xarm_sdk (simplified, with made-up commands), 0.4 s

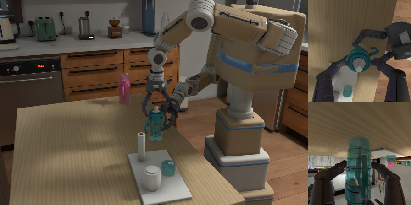R 429 110 66, 64 61 -47, -69 72 0, 55, tips 0 -38 146, 0 34 146. L 432 112 134, 0 0 -100, -94 -33 0, 67, tips 0 42 146, 0 -42 147. Base. Camera 611 1265 659, -13 -91 -38, -99 14 1
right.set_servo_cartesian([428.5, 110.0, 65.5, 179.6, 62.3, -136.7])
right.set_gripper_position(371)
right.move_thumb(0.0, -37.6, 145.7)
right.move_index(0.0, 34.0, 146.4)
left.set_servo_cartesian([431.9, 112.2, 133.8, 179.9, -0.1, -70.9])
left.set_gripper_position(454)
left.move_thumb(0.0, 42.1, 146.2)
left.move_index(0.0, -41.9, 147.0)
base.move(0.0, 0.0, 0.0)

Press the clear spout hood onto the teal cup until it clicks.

right.set_servo_cartesian([427.9, 109.5, 64.5, 179.8, 62.1, -136.4])
right.set_gripper_position(270)
right.move_thumb(0.0, -16.2, 141.1)
right.move_index(0.0, 3.5, 137.3)
left.set_servo_cartesian([430.2, 158.8, 176.2, 184.4, -2.4, -54.7])
left.set_gripper_position(467)
left.move_thumb(0.0, 43.1, 146.2)
left.move_index(0.0, -42.0, 146.9)
base.move(0.0, -0.2, 0.0)
